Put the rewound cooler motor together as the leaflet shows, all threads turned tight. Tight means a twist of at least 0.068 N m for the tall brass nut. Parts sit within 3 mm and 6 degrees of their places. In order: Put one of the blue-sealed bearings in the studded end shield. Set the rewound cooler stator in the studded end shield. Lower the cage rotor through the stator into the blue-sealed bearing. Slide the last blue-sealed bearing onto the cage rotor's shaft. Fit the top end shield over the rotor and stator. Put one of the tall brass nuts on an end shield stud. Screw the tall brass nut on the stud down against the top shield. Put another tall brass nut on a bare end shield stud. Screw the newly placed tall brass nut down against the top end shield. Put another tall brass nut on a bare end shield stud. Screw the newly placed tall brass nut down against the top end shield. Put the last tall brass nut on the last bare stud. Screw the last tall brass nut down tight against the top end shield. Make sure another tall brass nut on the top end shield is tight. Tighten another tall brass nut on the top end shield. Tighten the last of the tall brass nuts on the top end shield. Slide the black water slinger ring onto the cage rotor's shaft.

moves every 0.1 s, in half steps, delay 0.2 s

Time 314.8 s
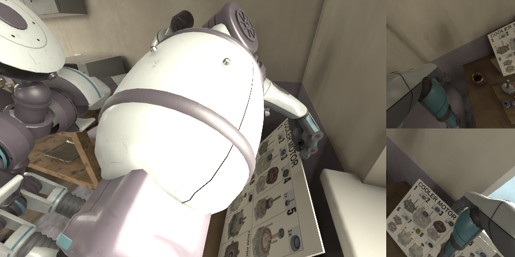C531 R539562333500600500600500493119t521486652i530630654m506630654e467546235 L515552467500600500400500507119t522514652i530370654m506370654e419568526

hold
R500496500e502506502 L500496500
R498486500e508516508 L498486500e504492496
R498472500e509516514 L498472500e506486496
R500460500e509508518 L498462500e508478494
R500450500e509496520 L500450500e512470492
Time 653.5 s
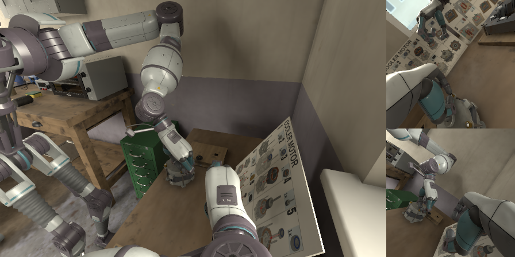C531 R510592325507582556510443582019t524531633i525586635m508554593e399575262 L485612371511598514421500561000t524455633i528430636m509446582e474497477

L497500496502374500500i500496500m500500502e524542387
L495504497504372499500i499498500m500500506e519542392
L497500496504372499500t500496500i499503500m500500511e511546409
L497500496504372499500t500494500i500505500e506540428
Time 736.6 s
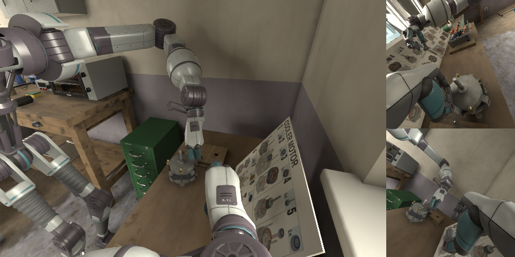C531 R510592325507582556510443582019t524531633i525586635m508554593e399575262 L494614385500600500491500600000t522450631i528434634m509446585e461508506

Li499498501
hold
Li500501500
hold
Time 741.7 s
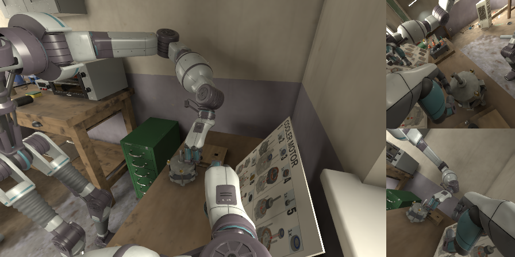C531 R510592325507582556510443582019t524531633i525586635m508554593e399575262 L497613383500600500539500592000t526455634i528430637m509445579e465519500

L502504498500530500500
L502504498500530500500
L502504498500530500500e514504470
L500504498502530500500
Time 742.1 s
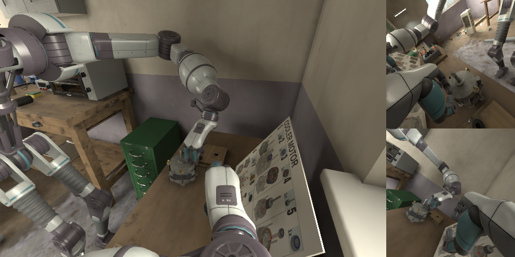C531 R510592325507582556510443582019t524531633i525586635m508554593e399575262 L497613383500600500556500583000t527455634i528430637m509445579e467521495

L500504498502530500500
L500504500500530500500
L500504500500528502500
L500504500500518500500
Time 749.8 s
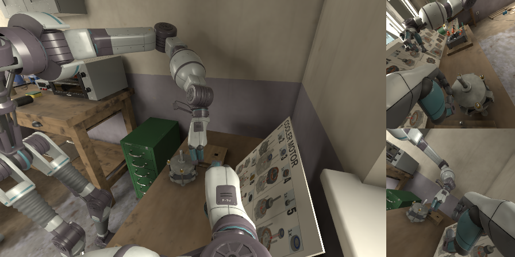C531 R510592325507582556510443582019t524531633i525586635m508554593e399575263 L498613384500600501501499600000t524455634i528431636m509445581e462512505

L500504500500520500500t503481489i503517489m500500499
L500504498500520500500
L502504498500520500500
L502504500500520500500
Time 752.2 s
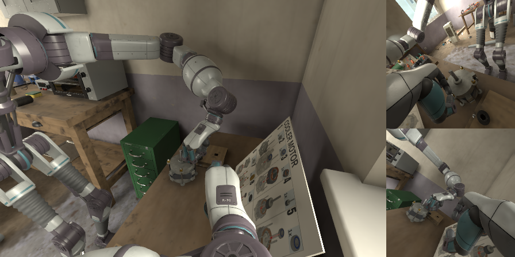C531 R510592325507582556510443582019t524531633i525586635m508554593e399575263 L497613382500600499576500565000t526454634i527431636m509444579e470523489

hold
hold
L500500500
hold
hold
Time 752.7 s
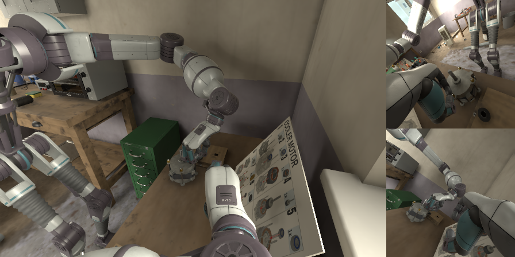C531 R510592325507582556510443582019t524531633i525586635m508554593e399575262 L497613382500600500580500560000t525454634i527431636m509444579e471523487

hold
Lt500489494i502511494
Lt500498499i500502499
Lt500501500i500499500
hold
Lt500502500i500498500
Lt500502500
Lt500504500i499495500m500501502
Li499495500m500501507
Lt499502500m500500507
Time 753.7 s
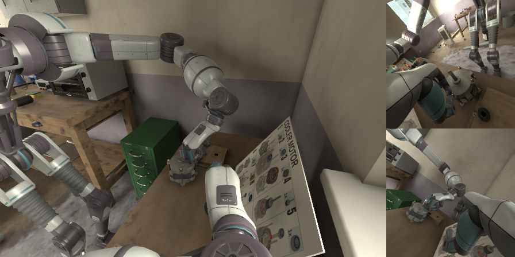C531 R510592325507582556510443582019t524531633i525586635m508554593e399575262 L497613382500600500580500560000t525456634i527429636m509444579e471523487

Lm500500507
Lm500500507
Li500500499m500501506
hold
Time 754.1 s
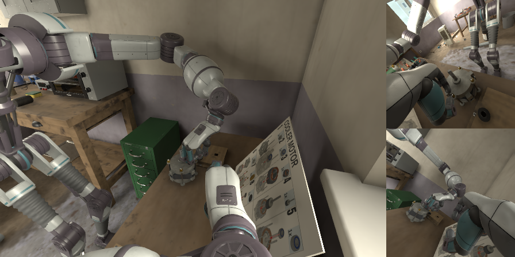C531 R510592325507582556510443582019t524531633i525586635m508554593e399575262 L497613382500600500580500560004t524459634i526424636m509445587e471523487

hold
hold
L500482502
L498460502
L488434502e494468517
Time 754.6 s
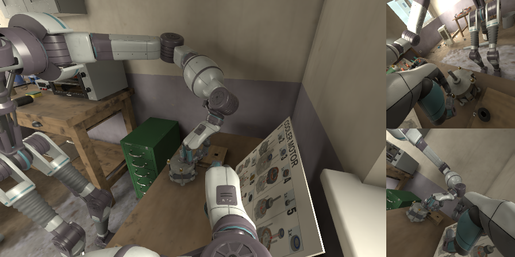C531 R510592325507582556510443582019t524531633i525586635m508554593e399575262 L497613382500600500580500560003t524459634i527425635m509446592e471523487

L474426502500496500500e490462528
L470442502498484498500e483466539
L472468502497472496500
L478484501497464496500
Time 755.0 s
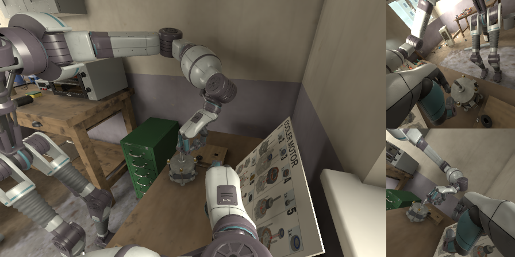C531 R510592325507582556510443582019t524531633i525586635m508554593e399575262 L495602382501600500579499561003t524459634i527425635m509446592e470517490

L480492501497462496500
L480494503497462494500
L480494501497460494500e472480546
L478494501497460494500e474476542
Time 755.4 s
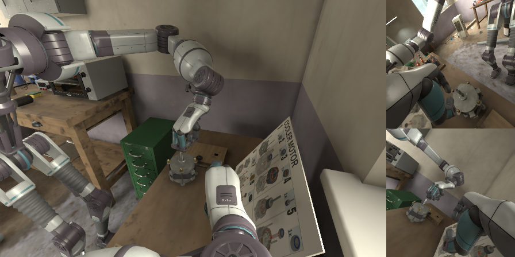C531 R510592325507582556510443582019t524531633i525586635m508554593e399575263 L489597383504600499561498579003t524459634i527425635m509446592e465514500

L478496501497462494500e475478538
L478498501497462494500e477480534
L478498501497462494500e480476527
L478500501497460494500
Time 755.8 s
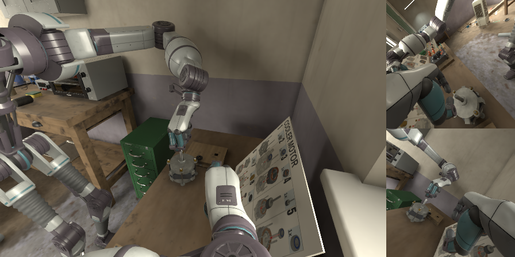C531 R510592325507582556510443582019t524531633i525586635m508554593e399575262 L486596383508600500539497592003t524459634i527425635m509446592e460509507

L480500501497460494500
L480498501497462494500
L480500501497462494500
L482502501497462494500
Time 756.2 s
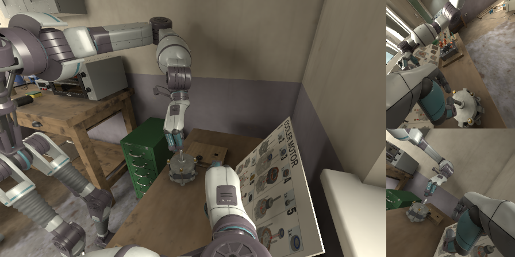C531 R510592325507582556510443582019t524531633i525586635m508554593e399575262 L481596384512599502509497600003t524459634i527425635m509446592e456505512

L482504499497462494500
L482508499497464494500
L478516501499470494500e499526504
L472536502499484496500
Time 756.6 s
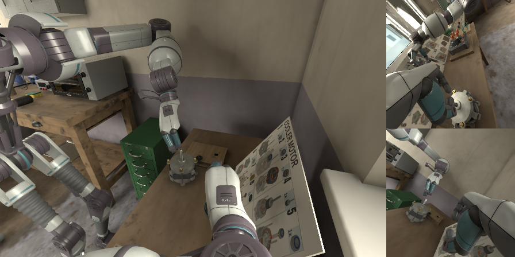C531 R510592325507582556510443582019t524531633i525586635m508554593e399575262 L477597384515599504482499598003t524459634i527425635m509446592e454507515

L470554500
L478558501
L490544501
L498524500
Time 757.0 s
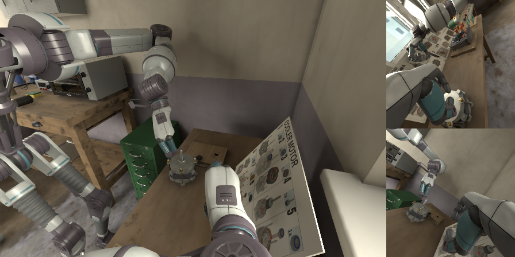C531 R510592325507582556510443582019t524531633i525586635m508554593e399575262 L472605384517598505472500596003t524459634i527425635m509446592e454513516

hold
L500500500
hold
L500500500500498500500
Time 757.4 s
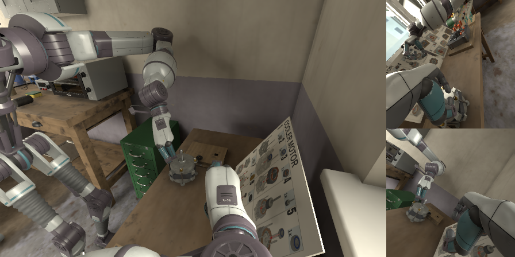C531 R510592325507582556510443582019t524531633i525586635m508554593e399575262 L472609384517598505472500596003t524459634i527425635m509446592e455517515

L500502500500492500500
L500502502500486500500
L500502502500480500500e503510493
L498504502500474500500
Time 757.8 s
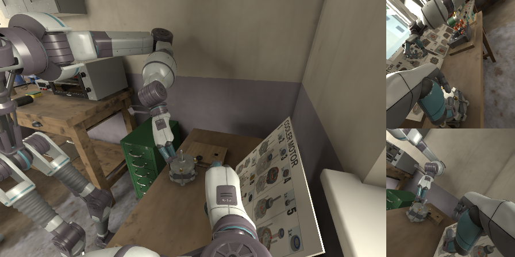C531 R510592325507582556510443582019t524531633i525586635m508554593e399575262 L472609384517598506468500595003t524459634i527425635m509446592e455518515

L498504502500470500500
L498506502500468500500
L500504502500470500500
L500506500500474500500
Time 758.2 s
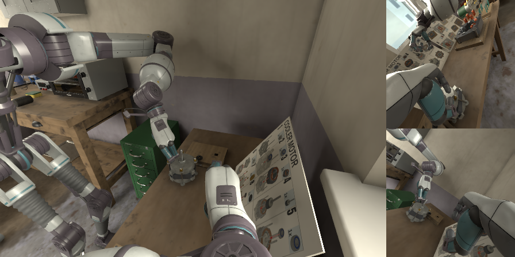C531 R510592325507582556510443582019t524531633i525586635m508554593e399575262 L471610385515599508451500587003t524459634i527425635m509446592e455521514

L500508500
L498510500500494500500
L500512502e503500493
L500512500
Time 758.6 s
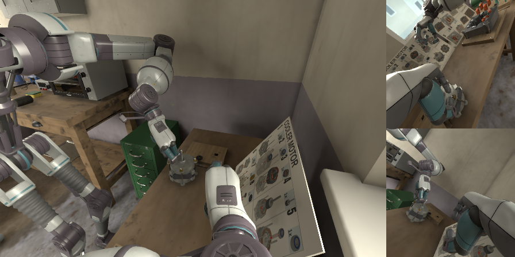C531 R510592325507582556510443582019t524531633i525586635m508554593e399575262 L471611385513599510439500579003t524459634i527425635m509446592e456525512

L500508500
hold
hold
hold
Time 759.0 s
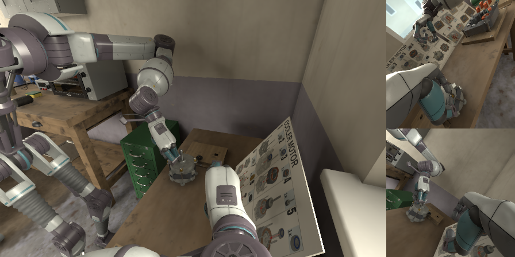C531 R510592325507582556510443582019t524531633i525586635m508554593e399575262 L471613385513599510438500579003t524459634i527425635m509446592e457526511

L502500500502500498500t500497499i500502500
L502502500t500495499i501505500
Lt500495500
Li501505500
Lt500497500i500505500
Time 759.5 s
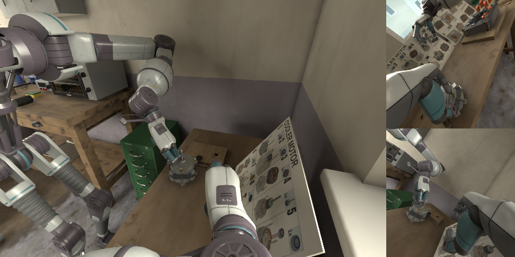C531 R510592325507582556510443582019t524531633i525586635m508554593e399575262 L471613385514598511438500579000t524456633i527427635m509446592e457526511

Lt500501500i499500500
Lt500498498i500502498m500500499
Lt501496498i501504498m500500498
Lm500500497
hold
Lt501495498i501505498m500500498
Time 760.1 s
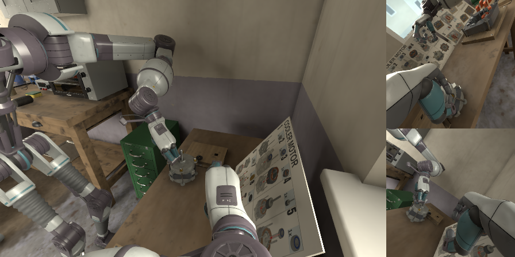C531 R510592325507582556510443582019t524531633i525586635m508554593e399575262 L471614385514598511438500579000t524454633i527430635m509445591e457526511

Lt501494497m500500498
Li501506497
hold
Lt501493497i501507497m500500498
hold
Lt501491496i501508496
hold
Li502509495m500500499
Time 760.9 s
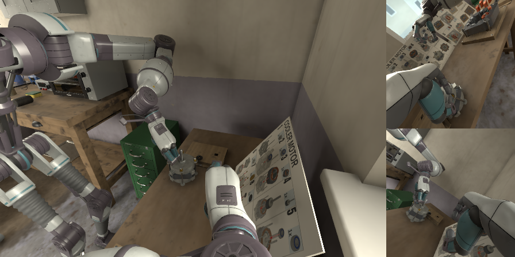C531 R510592325507582556510443582019t524531633i525586635m508554593e399575262 L471613385514598511438500579000t524454634i527430636m509445586e457526511

Lt502490495i502510495m500500498
hold
Lt502489494i502511494
hold
Lt502488494i502512494m500500499
hold
Lt502487493i503513493m500500499
hold
Lt502485492i502514492m500500499
hold
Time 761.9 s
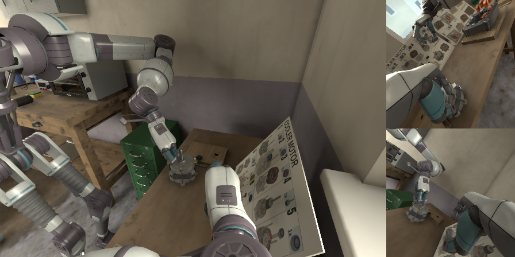C531 R510592325507582556510443582019t524531633i525586635m508554593e399575262 L471613385514598511438500579000t524454634i528431636m509445583e457526511

Lm500499498
L500502502500502500500t503484491i503515491
L500502502500508500500
L500502500500514500500t503483490i503516490m500500499
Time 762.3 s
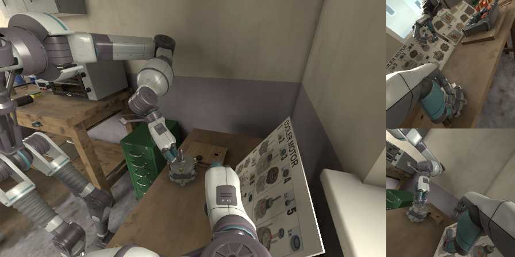C531 R510592325507582556510443582019t524531633i525586635m508554593e399575262 L471613385514598511439500579000t524454634i527431636m509445581e457526511

L498502500500518500500
L500502500500520500500
L502500502500520500500t504481489i504517489m500500499
L502500502500520500500
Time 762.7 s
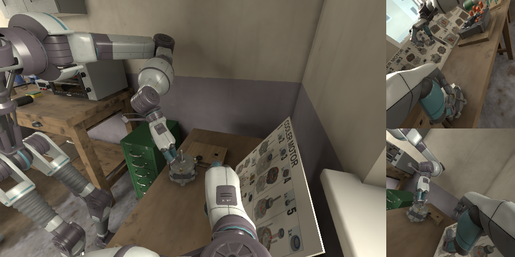C531 R510592325507582556510443582019t524531633i525586635m508554593e399575262 L471613385515598510447500585000t523454634i527430636m509445580e456525512

L502502502500520500500
L500502502500520500500
L500502502500520500500
L500502500500520500500
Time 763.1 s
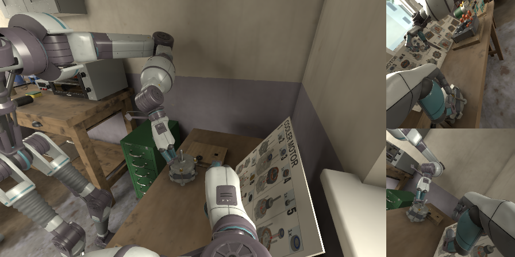C531 R510592325507582556510443582019t524531633i525586635m508554593e399575262 L471613385516598507459500591000t524454634i527430636m509445580e455523514

L500502500500516500500e502482500
L500502502500510500500
L500502502500508500500
L500502502500506500500
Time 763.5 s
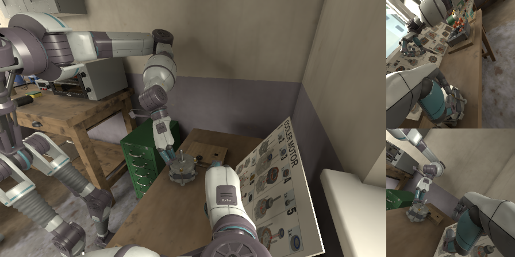C531 R510592325507582556510443582019t524531633i525586635m508554593e399575262 L472613385517598506470500595000t525454634i527430636m509445580e455520515

L500502502500506500500
L500502500500508500500
L500502500500508500500
L500502502500510500500
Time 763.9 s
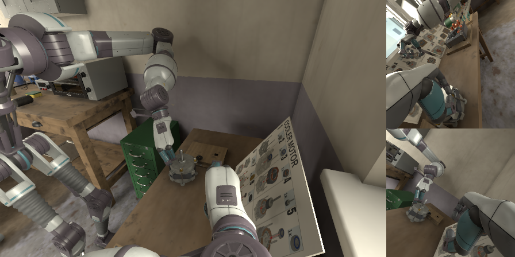C531 R510592325507582556510443582019t524531633i525586635m508554593e399575262 L472613385517598505474500597000t525454634i527430636m509445580e455518515

L500502502500510500500
L500502500500510500500
L500502500500510500500
L500502500500512500500
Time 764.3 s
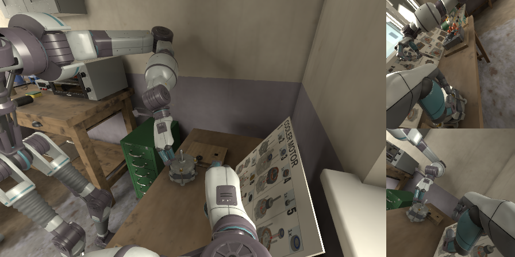C531 R510592325507582556510443582019t524531633i525586635m508554593e399575262 L472613385518598504481500598000t525454634i527430636m509445580e455516515

L500502500500518500500
L500502500500526500500
L502502500500530500500e508474487
L502502500500530500500e506482489
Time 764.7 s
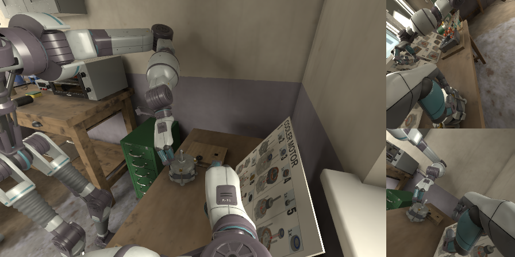C531 R510592325507582556510443582019t524531633i525586635m508554593e399575262 L472613385518598502491500600000t525454634i527430636m509445580e455514514

L502504500500530500500e505496491
L502504498500530500500e505496495
L502504498500530500500
L502504498500528500500
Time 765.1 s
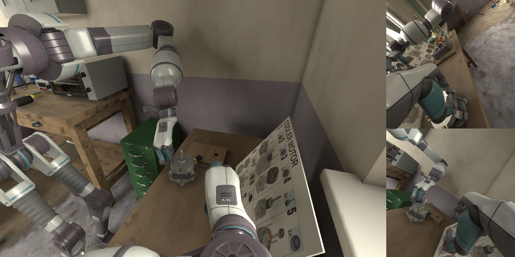C531 R510592325507582556510443582019t524531633i525586635m508554593e399575263 L472613384518598498512500599000t525454634i527430636m509445580e457510512

L502504498500518500500
hold
hold
L500504500502502500500
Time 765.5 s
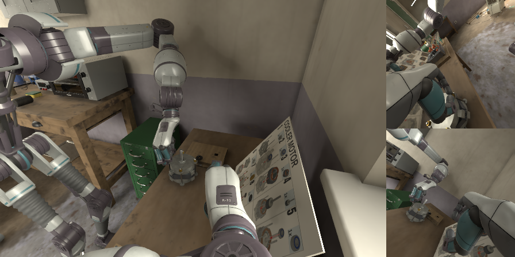C531 R510592325507582556510443582019t524531633i525586635m508554593e399575262 L472613384518598495527500596000t526454634i527430636m509445580e458508511

L500500500500500500500
hold
hold
Lt500482489i504518488m500500499
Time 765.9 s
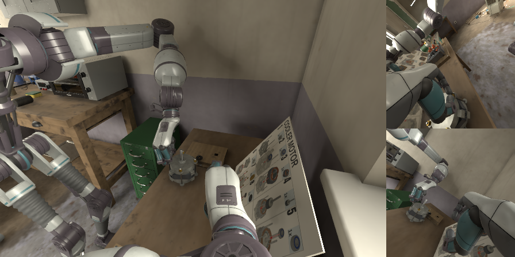C531 R510592325507582556510443582019t524531633i525586635m508554593e399575262 L472613384517598495527500596000t526454634i527430636m509445580e458508511

hold
Lt500487493i503513492
Lt500496498i501504498m500500501
Lt500501500i499500500
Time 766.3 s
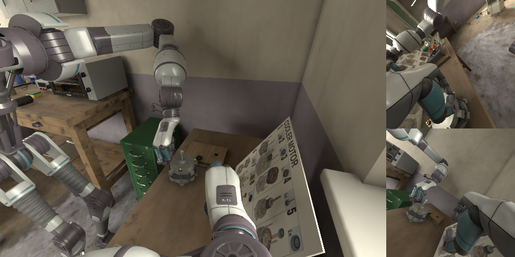C531 R510592325507582556510443582019t524531633i525586635m508554593e399575262 L472613384518598495527500596000t526454634i527430636m509444579e458508511

Li499499500
Lt500501500i499498500
Lt500502500i500498500
Lt500504500i500496500m500501502
Lt499504500i499496500m500501506
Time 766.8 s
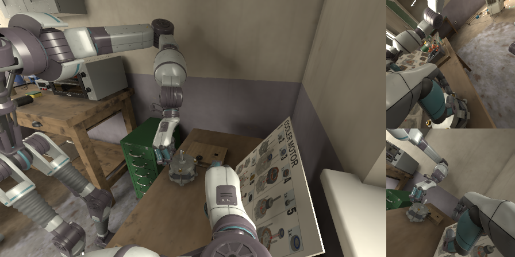C531 R510592325507582556510443582019t524531633i525586635m508554593e399575262 L472613384517598495527500596000t526455634i527429636m509444580e458508511

Lt499502499m500500507
Lm499500508
Li500500499m499500507
Lt499500500
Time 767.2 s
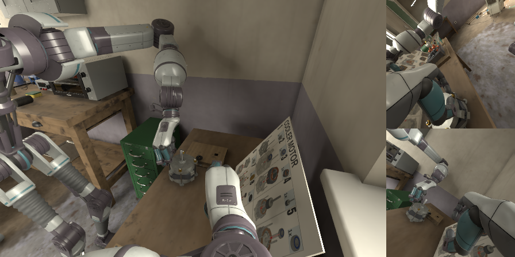C531 R510592325507582556510443582019t524531633i525586635m508554593e399575262 L472613384517598495527500596003t525459634i526425636m509445585e458508511

hold
Lm500500501
Lm500500501
L500496500
L502478500
L505454503
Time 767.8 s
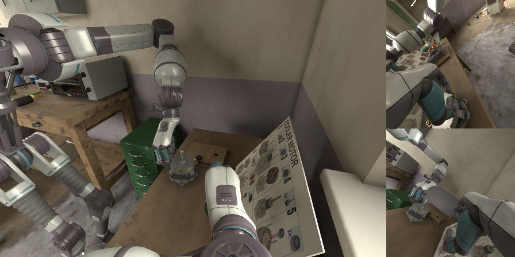C531 R510592325507582556510443582019t524531633i525586635m508554593e399575262 L472613384517598495527500596003t524459633i527425635m508446592e458508511

L516432510
L529428518500498500500t500502500i500498500e477470526
L535444521501486504500t500506500i499494500
L536468523499474506500t500509501i499491500
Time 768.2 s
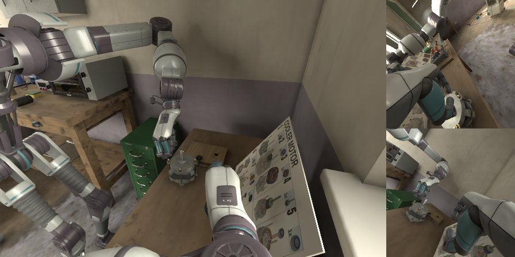C531 R510592325507582556510443582019t524531633i525586635m508554593e399575262 L474603385518598495527500596003t524459633i527425635m508446593e455506514

L533486519499466508500t500511501i499490500
L529492516499462506500
L526496514499460506500t500504499e488490514
L527498518499460506500t500501499e489492510
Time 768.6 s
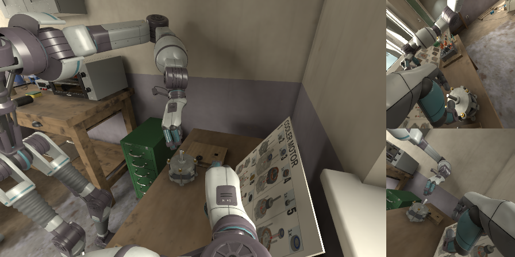C531 R510592325507582556510443582019t524531633i525586635m508554593e399575263 L481596389514599497509502600019t524469634i525414635m508446593e451502518

L533498521499462508500
L538502525499462508500
L540500522499460506500
L533506521499460506500
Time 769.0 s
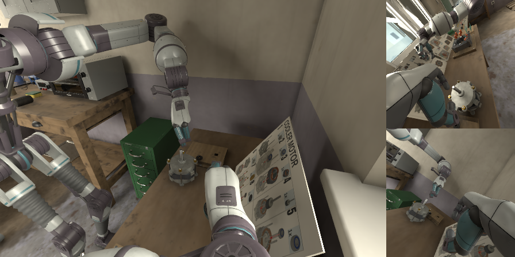C531 R510592325507582556510443582019t524531633i525586635m508554593e399576262 L486596394509600500481502598022t524471633i525413635m508446593e449501521

L529508520499462506500
L529510518499462506500
L527514516499462506500e500510500
L527522516499466506500
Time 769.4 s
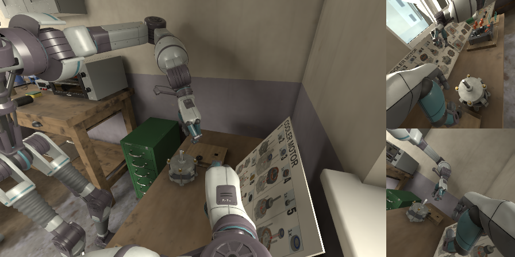C531 R510592325507582556510443582019t524531633i525586635m508554593e399575262 L493597398503600500454501589022t524471633i525413635m508446593e447504523

L533550521501480504500
L536580525
L525590517e516534484
L511580508e514530486
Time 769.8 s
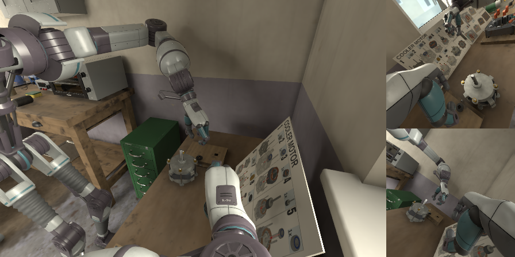C531 R510592325507582556510443582019t524531633i525586635m508554593e399575262 L499605402499600501438499578022t524471633i525413635m508446593e447507523

L500560502e510526488
L498544500e505524495
L500520498e503512495
hold
